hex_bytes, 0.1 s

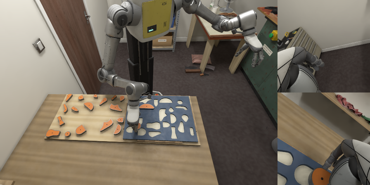R -56 782 415, 0 100 0, -13 0 -99, 29, tips 13 19 134, 16 79 135, 7 48 68, -11 46 61. L 622 575 731, 0 100 0, -51 0 86, 104, tips 9 10 133, 25 -112 135, 6 -113 135, -11 -113 131. Base. Camera 1737, -4 75 65, 100 6 0

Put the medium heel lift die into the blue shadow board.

86182F8277F77FD7E4DFC8008008008008008008008008008008008007FB800801800800800000800800800800800800800800800800800800800800800
